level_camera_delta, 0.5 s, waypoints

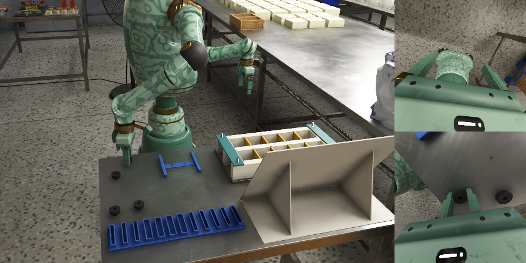R -244 729 1147, 0 100 0, -2 0 -100, 30. L 245 708 1802, 0 100 0, 24 0 -97, 110. Base. Camera 1545, 0 47 88, 100 -1 0

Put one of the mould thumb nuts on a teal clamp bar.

R503416499500500500470 L500500500 B500500500
